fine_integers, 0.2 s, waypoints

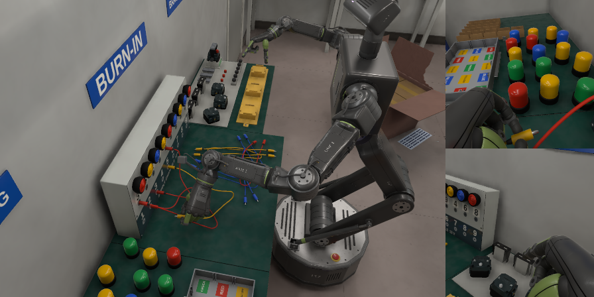R 446 -325 235, 13 55 -83, 92 25 31, 72, tips 15 -12 123, 16 105 124, 6 44 75, -10 40 66, -21 39 60. L 566 539 81, 49 14 -86, 26 -97 -1, 1, tips 18 -35 106, 18 -56 108, 7 -45 62, -10 -43 56, -22 -42 51. Base. Camera 300 1200 1030, 14 -73 -67, -98 -20 1
44612,-32484,23453,-16142,-22989,-8003,7197,1509,-1228,12299,1552,10549,12380,590,4387,7464,-994,4014,6643,-2107,3915,6007,56592,53921,8059,-29346,-3769,-7939,68,1782,-3505,10628,1848,-5620,10827,677,-4525,6197,-1015,-4281,5607,-2213,-4163,5081,0,0,0

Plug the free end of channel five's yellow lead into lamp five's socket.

44611,-32504,23493,-16144,-23001,-8006,7191,1492,-1200,12307,1570,10563,12422,591,4387,7454,-997,4042,6638,-2144,3928,6027,57647,52410,9877,-29492,-2620,-8526,9,1824,-4328,10212,2005,-4804,10393,677,-4527,6188,-1069,-4228,5679,-2146,-4167,5150,13,-4,-3
